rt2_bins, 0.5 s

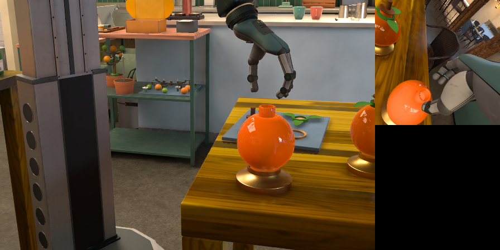R 702 0 209, 0 0 -100, 100 -3 0, 52, tips 15 13 125, 24 80 126, 6 81 125. Camera 1203 -741 409, -67 68 -30, 71 70 -1

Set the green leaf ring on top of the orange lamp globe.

0 128 128 128 128 128 128 65 128 108 127 121 147 126 128 98 91
